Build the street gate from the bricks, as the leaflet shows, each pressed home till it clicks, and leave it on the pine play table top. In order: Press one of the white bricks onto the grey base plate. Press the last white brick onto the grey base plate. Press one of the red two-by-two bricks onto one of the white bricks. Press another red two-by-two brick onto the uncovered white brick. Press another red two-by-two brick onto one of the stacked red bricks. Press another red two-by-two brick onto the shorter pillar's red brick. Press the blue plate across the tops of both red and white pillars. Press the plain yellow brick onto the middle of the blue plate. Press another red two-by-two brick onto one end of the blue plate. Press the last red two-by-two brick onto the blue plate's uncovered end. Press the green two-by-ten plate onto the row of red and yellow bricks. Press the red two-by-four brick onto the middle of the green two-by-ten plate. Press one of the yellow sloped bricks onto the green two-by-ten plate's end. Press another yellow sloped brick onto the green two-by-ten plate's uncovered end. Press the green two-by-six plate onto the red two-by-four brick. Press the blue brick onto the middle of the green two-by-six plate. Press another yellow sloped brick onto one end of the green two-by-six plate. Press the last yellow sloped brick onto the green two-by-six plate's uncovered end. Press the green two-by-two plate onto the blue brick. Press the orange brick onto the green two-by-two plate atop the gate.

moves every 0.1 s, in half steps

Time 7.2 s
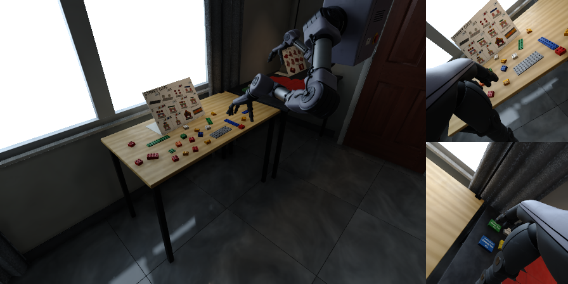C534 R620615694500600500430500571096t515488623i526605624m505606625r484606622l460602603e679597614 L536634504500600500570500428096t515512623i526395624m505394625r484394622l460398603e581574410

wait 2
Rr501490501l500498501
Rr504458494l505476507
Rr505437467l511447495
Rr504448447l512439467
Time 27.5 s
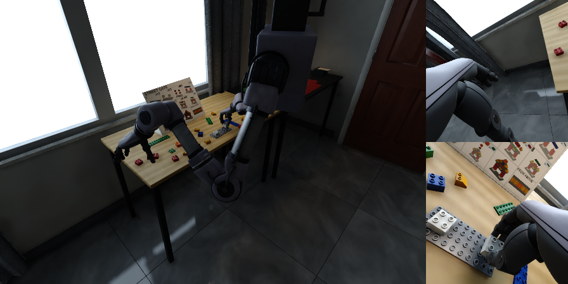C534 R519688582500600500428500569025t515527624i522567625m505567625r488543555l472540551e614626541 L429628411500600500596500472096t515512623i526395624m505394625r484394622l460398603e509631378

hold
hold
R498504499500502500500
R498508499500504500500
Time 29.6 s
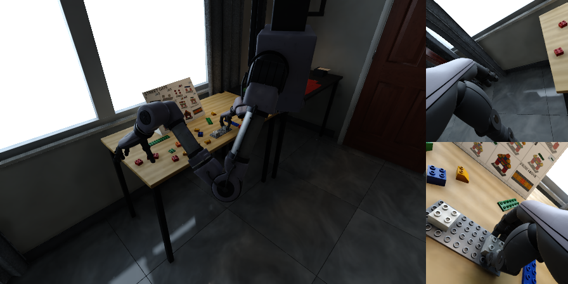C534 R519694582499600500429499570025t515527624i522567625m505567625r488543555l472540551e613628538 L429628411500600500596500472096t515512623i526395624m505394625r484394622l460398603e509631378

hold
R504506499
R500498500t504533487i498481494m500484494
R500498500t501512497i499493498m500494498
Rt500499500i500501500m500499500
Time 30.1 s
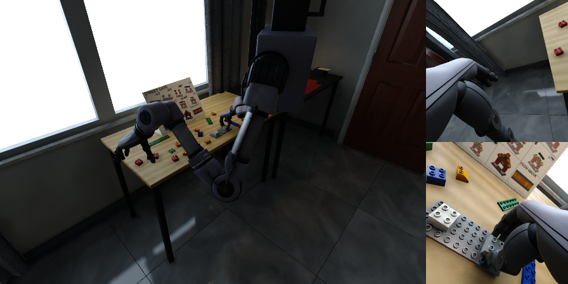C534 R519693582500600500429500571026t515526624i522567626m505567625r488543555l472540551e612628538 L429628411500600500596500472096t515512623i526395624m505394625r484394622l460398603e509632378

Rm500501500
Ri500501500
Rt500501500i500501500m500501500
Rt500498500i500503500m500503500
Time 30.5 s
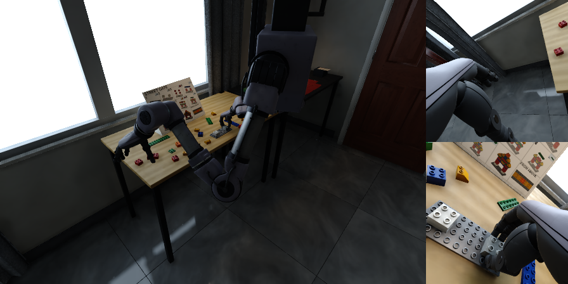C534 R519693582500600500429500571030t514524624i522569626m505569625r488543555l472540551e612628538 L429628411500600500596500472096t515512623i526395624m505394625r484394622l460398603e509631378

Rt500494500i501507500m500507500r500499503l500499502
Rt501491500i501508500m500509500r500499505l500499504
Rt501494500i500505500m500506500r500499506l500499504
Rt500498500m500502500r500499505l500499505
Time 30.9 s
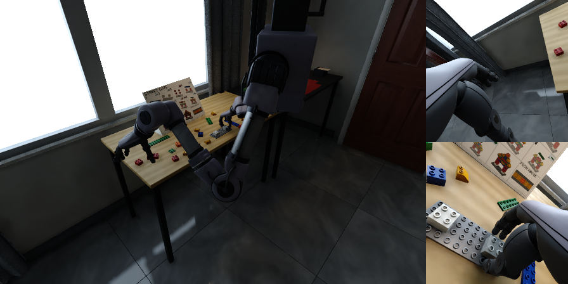C534 R519693582500600500429500571046t515516624i523577626m505578625r488542561l473539555e612628538 L429628411500600500596500472096t515512623i526395624m505394625r484394622l460398603e509631378

Rm500499500r500499505l500499504
R500496500t500499500i500501500m500500499r500499504l500499504
R498482499t500496500i500505500m500504500r500499503
R493468496500496500500t500495500i501506500m500505500
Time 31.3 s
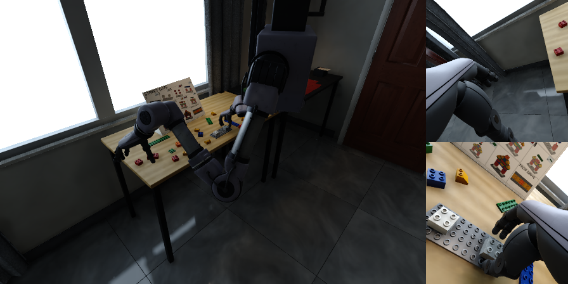C534 R519690581500600500429500570050t515515624i523579626m505579625r489540565l473538559e613628539 L429628411500600500596500472096t515512623i526395624m505394625r484394622l460398603e509631378

R468460481500480500500
R439462464500462500500i500502500m500502500
R413470450500450500500
R404482446500444500500
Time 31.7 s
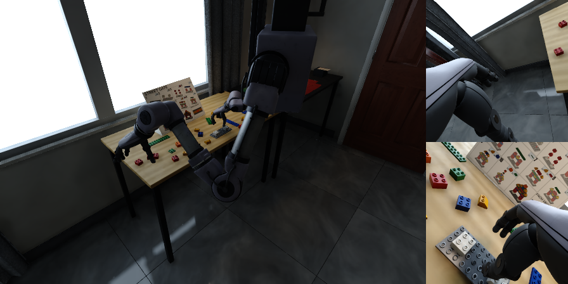C534 R505683573500600500412500547055t515512624i524582626m505582625r489540566l473538559e606632537 L429628411500600500596500472096t515512623i526395624m505394625r484394622l460398603e509632378

R401488442500440500500
R401494442500440500500
R403500444500442500500
R401506442498440500500
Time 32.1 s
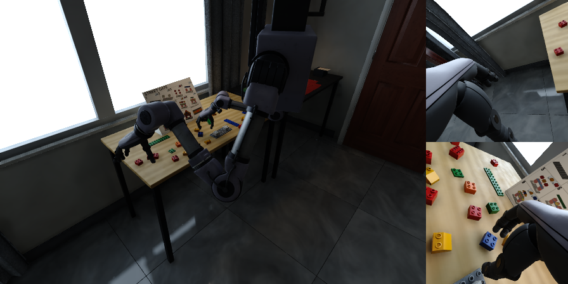C534 R483683560500600501400500504055t515512624i524582626m505582625r489540566l473538559e585640530 L429628411500600500596500472096t515512623i526395624m505394625r484394622l460398603e509632378

R408508447498444500500
R416512451500448500500
R434518461500458500500
R449520469500468500500
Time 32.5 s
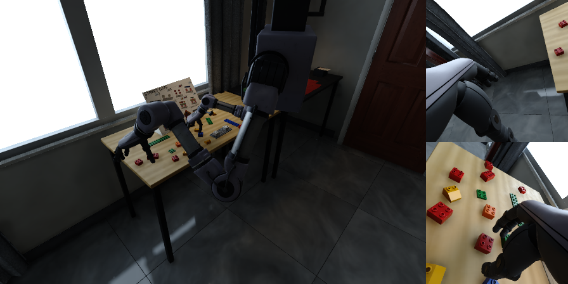C534 R467686550500600500405500468055t515512624i524582626m505582625r489540566l473538559e563642526 L429628411500600500596500472096t515512623i526395624m505394625r484394622l460398603e509632378

R470520481500482500500
R483518490500490500500
R495512497
hold
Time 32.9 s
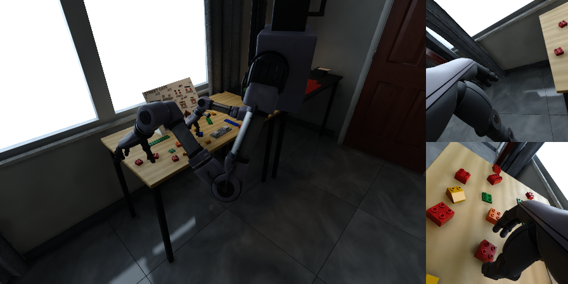C534 R464689548500600501408500462055t515512624i524582626m505582625r489540566l473538559e558641525 L429628411500600500596500472096t515512623i526395624m505394625r484394622l460398603e509631378

hold
R500500500
R500502500t500502500i500499500m500498500
R500514500t500504500i500496500m500496500
R500528500t500501500i500500499m500499500
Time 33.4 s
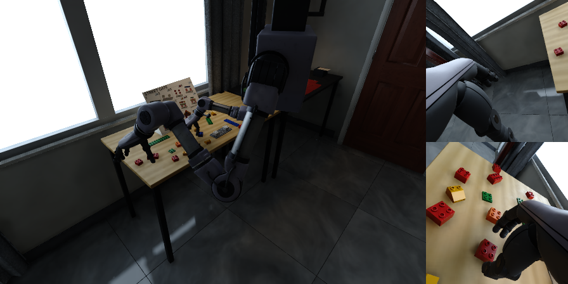C534 R464690548500600500407500462053t515513624i524581626m505581625r489540566l473538559e558641525 L429628411500600500596500472096t515512623i526395624m505394625r484394622l460398603e509631378

R500530500t501512499i500495499m500495499r500500499l500500499
R500524500t500501500i500498500m500499500r500500501l500500501
R500512500t500503500i499495500m500495500
Rt500502500i499493500m500494500r500500501l500500501
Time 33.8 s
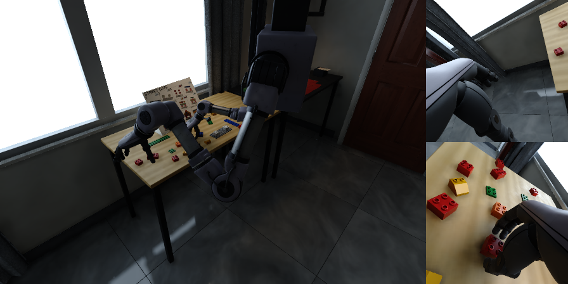C534 R464695548500600500407500462044t515518624i523578625m505577625r489540566l473538560e557641525 L429628411500600500596500472096t515512623i526395624m505394625r484394622l460398603e509631378

R500500500t500507500i499490500m500490500
Rt500510500i499489500m500489500
Rt500510500i499489500m500489500
Rt500501500i499492500m500495500
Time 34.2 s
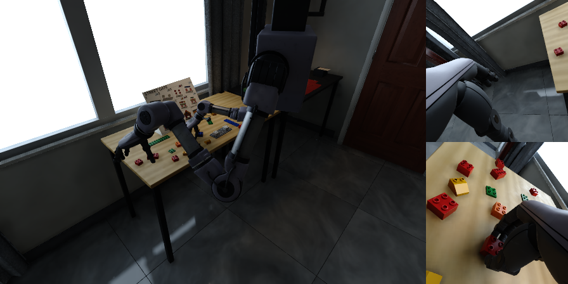C534 R464695548500600500407500462028t515524625i522567626m505567626r489540566l473538560e557641525 L429628411500600500596500472096t515512623i526395624m505394625r484394622l460398603e509631378

Rt501516496i500493498m500494497r500500498l500500498
Rt504534487i499487494m500487493r500500497
Rt506546478i499481492m500482490r500500497l500500497
Rt506543479i498480492r500500497
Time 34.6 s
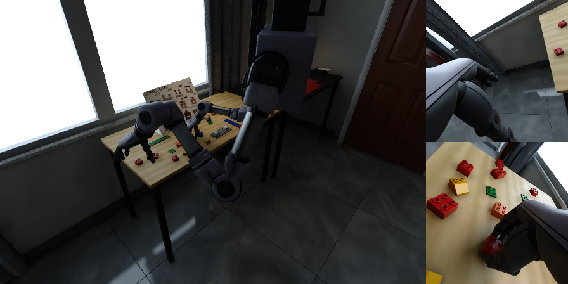C534 R464695548500600500407500462025t515526624i522567625m505567625r489540564l473538558e557641525 L429628411500600500596500472096t515512623i526395624m505394625r484394622l460398603e509631378

Rt506543479i498476491m500478490r500500497l500500498
R500498500r500500497l500500498
R502486501r500500497l500500498
R512470505498496500500
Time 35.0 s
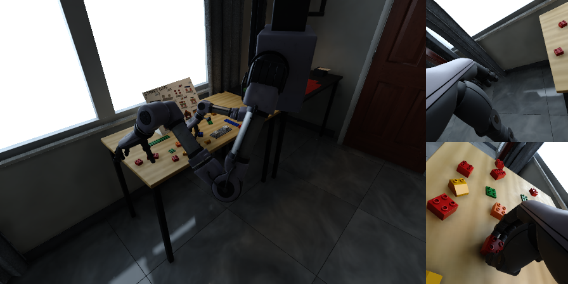C534 R464694548500600500407500462025t515527624i522567625m505567625r489540560l473538555e558641525 L429628411500600500596500472096t515512623i526395624m505394625r484394622l460398603e509631378

R539462517498488500500r500501497l500501498
R571460530500478500500
R597464540500472498500
R604470544500468498500r500501498l500501498
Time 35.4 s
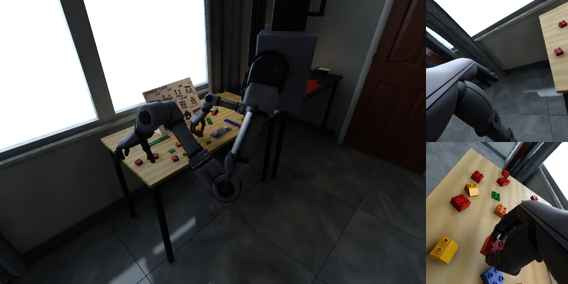C534 R477686554500600500414500450025t515527624i522567625m505567625r488541557l473539553e571640537 L429628411500600500596500472096t515512623i526395624m505394625r484394622l460398603e509631378

R601476541500468500500
R592484537498472500500
R576492531498478499500
R558500525498482499500
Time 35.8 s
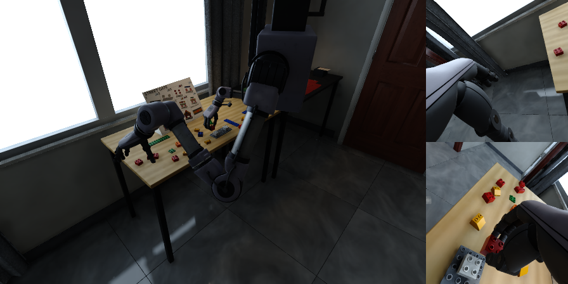C534 R497682562500600501426500433025t515527624i522567625m505567625r488542556l472540552e590629558 L429628411500600500596500472096t515512623i526395624m505394625r484394622l460398603e509631378

R537506516498488500500
R523510509500494500500
R509508504500498498500
hold
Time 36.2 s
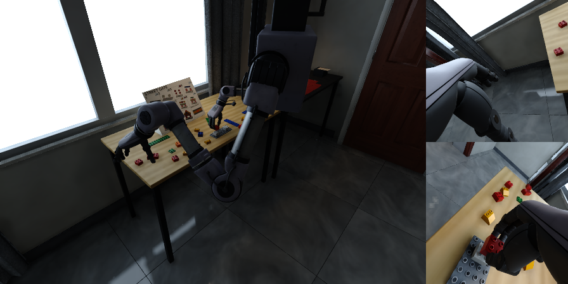C534 R503683564500600500430500429025t515527624i522567625m505567625r488542556l472540552e595624563 L429628411500600500596500472096t515512623i526395624m505394625r484394622l460398603e509631378

hold
hold
R502504500500496500500
R502508500502494501500
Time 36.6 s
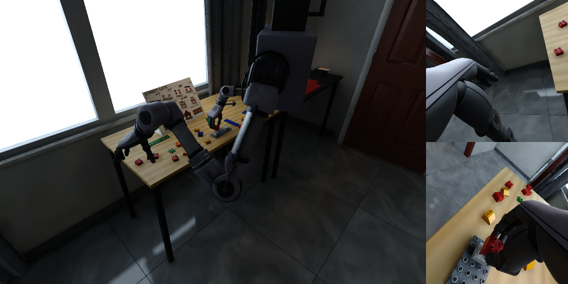C534 R503684564500600500431500428025t515527624i522567625m505567625r488542556l472540552e594625563 L429628411500600500596500472096t515512623i526395624m505394625r484394622l460398603e509631378

R502510500
R502510500500498500500
R500510500
R500508500
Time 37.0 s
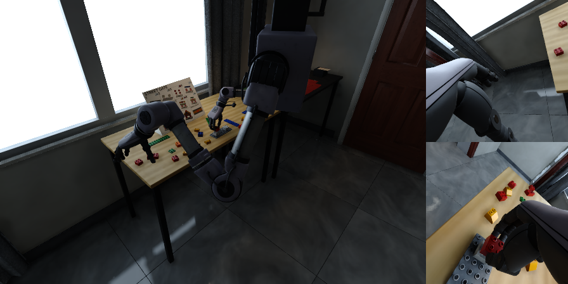C534 R503686564500600500432500426025t515527624i522567625m505567625r488542556l472540552e594626562 L429628411500600500596500472096t515512623i526395624m505394625r484394622l460398603e509631378

R500508500
R500508500
R500506500
R500504500
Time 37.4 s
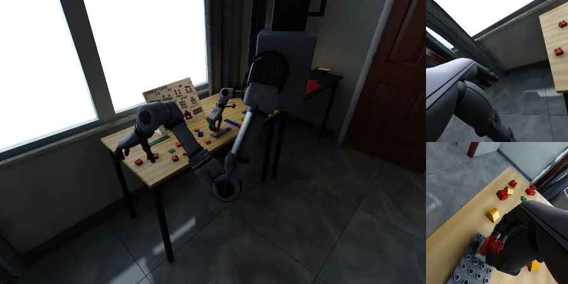C534 R503687564500600500432500426025t515527624i522567625m505567625r488542556l472540552e593626561 L429628411500600500596500472096t515512623i526395624m505394625r484394622l460398603e509631378

R500506500
R500508500
R502508500
R504510499
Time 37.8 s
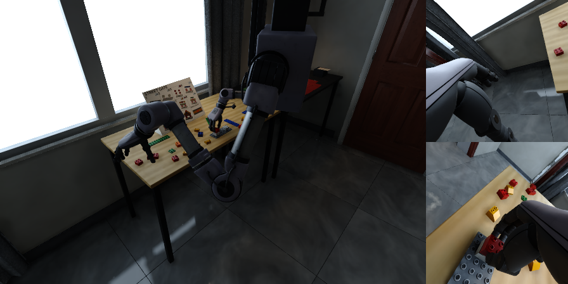C534 R503688564500600500432500426025t515527624i522567625m505567625r488542556l472540552e593627560 L429628411500600500596500472096t515512623i526395624m505394625r484394622l460398603e509631378

R506514499
R506516499
R506514499
R508514498
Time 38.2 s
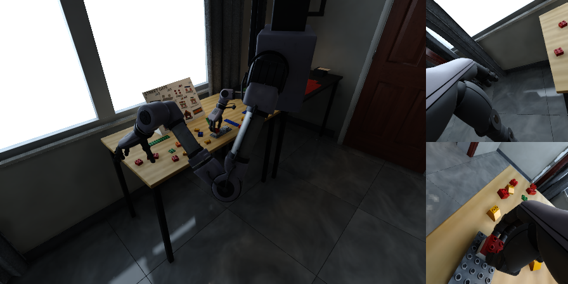C534 R503689564499600500432500426025t515527624i522567625m505567625r488542556l472540552e593627560 L429628411500600500596500472096t515512623i526395624m505394625r484394622l460398603e509631378

hold
hold
hold
R504506499
R500498500t504533487i499482494m500483493r500501500l500501499
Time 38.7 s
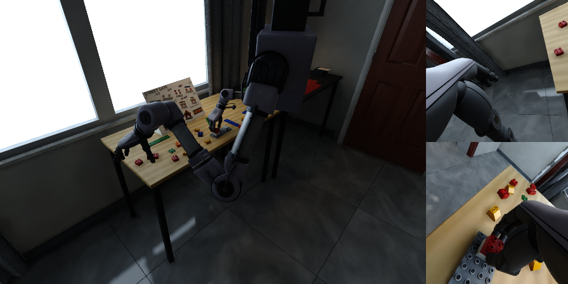C534 R503689564499600500432500426025t515527624i522567625m505567625r488542556l472540552e593627560 L429628411500600500596500472096t515512623i526395624m505394625r484394622l460398603e510632378

R500498500t501512497i499494498m500494498l500500499
Rt500500499i500501500m500501500r500499500l500499500
Rt500500499r500499500l500499501
Rt500500499i500501500
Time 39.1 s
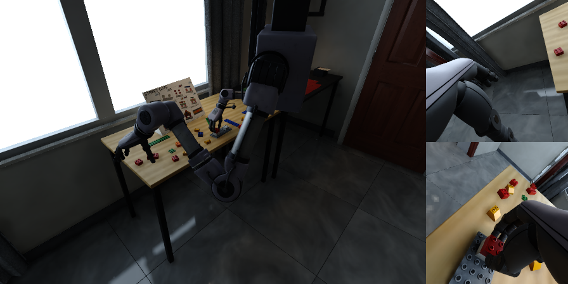C534 R503689564500600500432500426029t515524624i522568625m505568625r488542556l472539552e593627560 L429628411500600500596500472096t515512623i526395624m505394625r484394622l460398603e509631378

Ri500501500m500501500
Rt500498500i500503500m500503500
Rt500494501i501506500m500507500r500499503l500500502
Rt501491501i501508500m500509500r500499505l500499504
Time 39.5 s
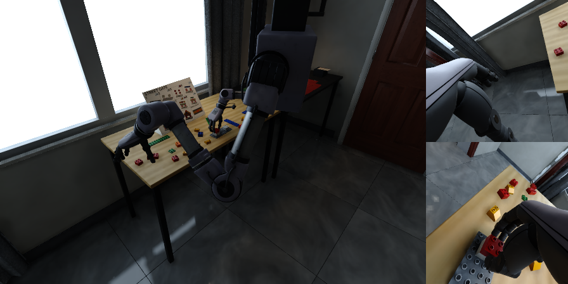C534 R503689564500600500432500426037t515521624i523573625m505573625r488541557l473539553e593627560 L429628411500600500596500472096t515512623i526395624m505394625r484394622l460398603e509631378

Rt501494501i501505500m500505500r500499508l500499505
Rt500498500i500502500r500499506l500499505
Rr500500505
R500498500l500500502
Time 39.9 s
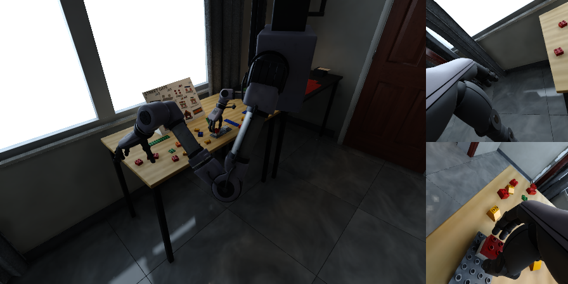C534 R503689564500600500432500426045t515517624i523577625m505577625r489540565l473538558e593627560 L429628411500600500596500472096t515512623i526395624m505394625r484394622l460398603e509631378

R500484500l500500501
R502468501t500498500i500502500m500502500
R515450502500496500500t500495500i500505500m500505500
R530440503500490500500t500494500i501506500m500505500
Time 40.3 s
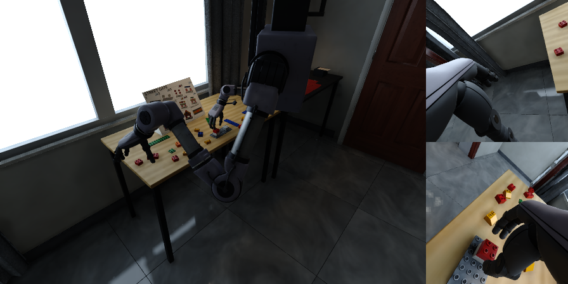C534 R505680564499600501434500425050t515514624i523580625m505580625r489540566l473538559e596622565 L429628411500600500596500472096t515512623i526395624m505394625r484394622l460398603e509631378

R542458502500486500500t500496500i500504500
R546486501498484499500
R529508499498490499500
R511516501498496500500
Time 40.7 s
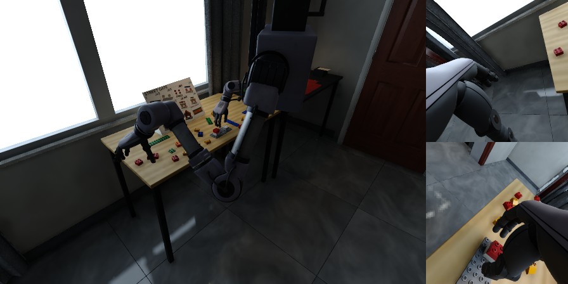C534 R512678565500600500441500419055t515512624i524582625m505582625r489540566l473538559e602611575 L429628411500600500596500472096t515512623i526395624m505394625r484394622l460398603e509631378

R502512500
R502504500
hold
hold
B499499499
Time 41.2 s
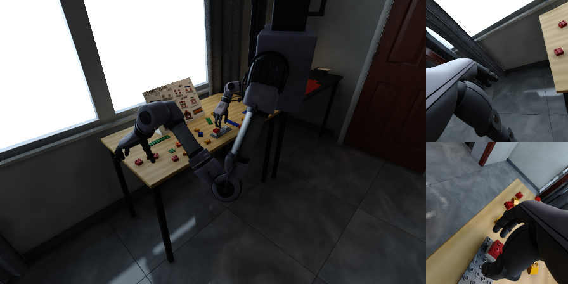C534 R513679565500600500441500419055t515512624i524582625m505582625r489540566l473538559e602611574 L429628411500600500596500472096t515512623i526395624m505394625r484394622l460398603e509631378

B495491490
B489478474
B482465458
B479460452
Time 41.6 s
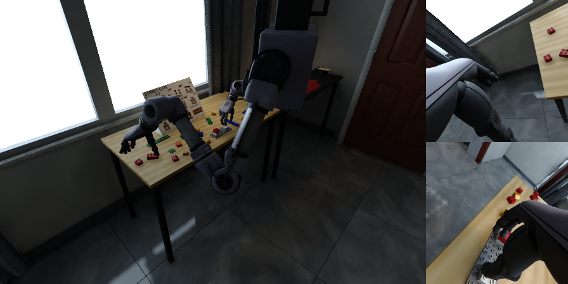C534 R526679575500600500436500423055t515512624i524582625m505582625r489540566l473538559e616611578 L432628427500600500594500465096t515512623i526395624m505394625r484394622l460398603e510631389

B480462455
B486473469
B493488486
hold
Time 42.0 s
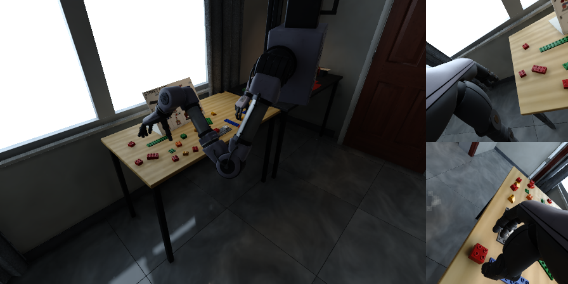C534 R549679588500600500428500430056t515512624i524582625m505582625r489540566l473538559e638611582 L440629451500600500590500456096t515512623i526395624m505394625r484394622l460398603e513632405

hold
hold
hold
hold
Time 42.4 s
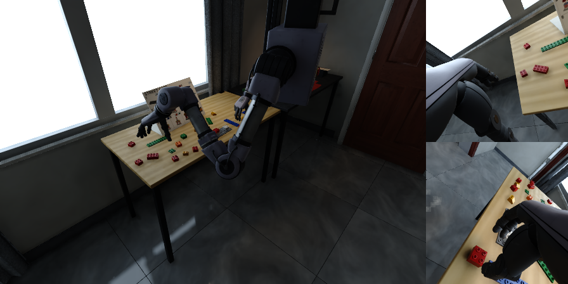C534 R547679587500600500429500430056t515512624i524582625m505582625r489540566l473538559e637611582 L439628449500600500590500456096t515512623i526395624m505394625r484394622l460398603e513631404

hold
R500512500
R500524500
R500534498
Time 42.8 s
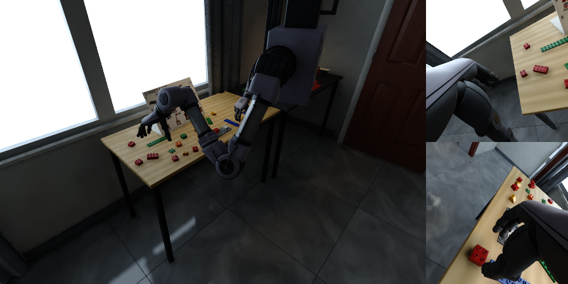C534 R547681587500600500429500430056t515512624i524582625m505582625r489540566l473538559e636614580 L439628449500600500590500456096t515512623i526395624m505394625r484394622l460398603e513631404

R500536498
R500530500
R500518502
R500508502
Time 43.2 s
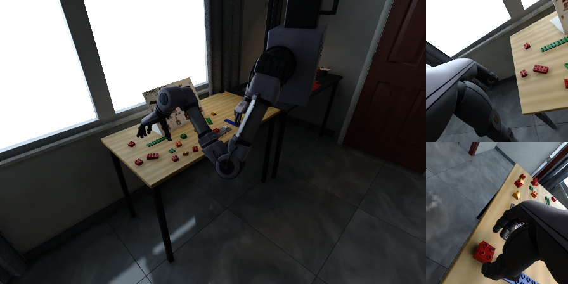C534 R547688587500600500429500430056t515512624i524582625m505582625r489540566l473538559e634619575 L439628449500600500590500456096t515512623i526395624m505394625r484394622l460398603e513631404

hold
hold
R500518500t500503500i500498500m500498500
R500534500500498498500t500502500i500499500m500499500
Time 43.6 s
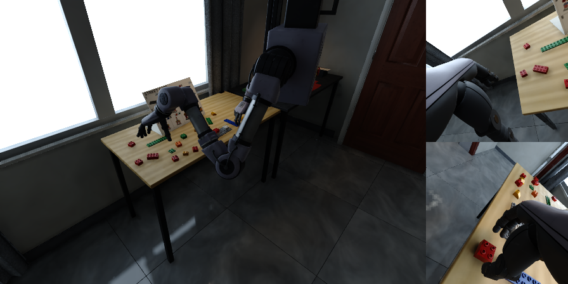C534 R547689587500600500429500430055t515512624i524582625m505582625r489540566l473538559e633620574 L439628449500600500590500456096t515512623i526395624m505394625r484394622l460398603e513631404

R500536498t501513499i500494500m500494499r500500499
R500526500t500501500i500499500m500499500r500500501
R500514502t500504500i500498500m500498500
Rt500496500r500500501
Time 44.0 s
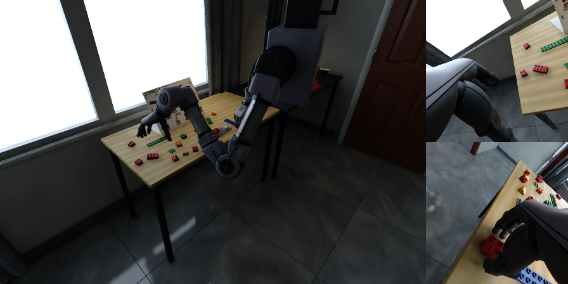C534 R547695587500600500429500429046t515518624i523579625m505579625r489540566l473538559e630624570 L439628449500600500590500456096t515512623i526395624m505394625r484394622l460398603e513631404

Rt500498500i500499500
Rt500500501i500498500m500499500
Rt500505500i500495500m500495500
Rt500509500i499492500m500492500
Rt500511500i499490500m500490500
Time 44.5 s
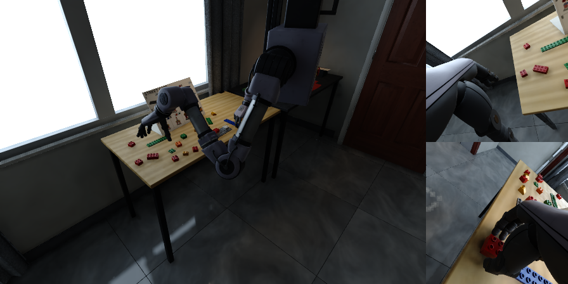C534 R547695587500600500429500429038t515521624i523574625m505574625r489540566l473538559e630624570 L439628449500600500590500456096t515512623i526395624m505394625r484394622l460398603e513631404

Rt500511500i499489500m500489500
Rt500510500i499489500m500489500
Rt501507498i500496499m500497499r500500499
Rt503526491i499489496m500490495r500500497l500500498
